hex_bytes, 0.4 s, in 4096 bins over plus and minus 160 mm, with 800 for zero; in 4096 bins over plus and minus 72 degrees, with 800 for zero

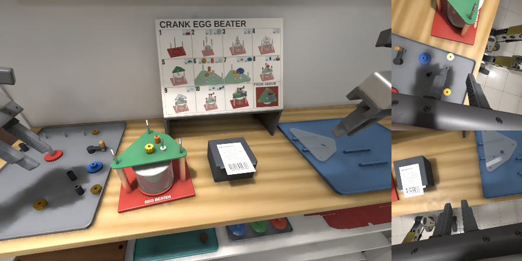R 290 191 256, -7 94 33, 98 0 20, 18. L -322 241 237, 38 92 8, 22 -1 -97, 37. Base. Camera 419, 0 60 80, 100 0 0

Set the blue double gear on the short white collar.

800800800800800800D5F80C487AD280D7AE7DEA91800800800
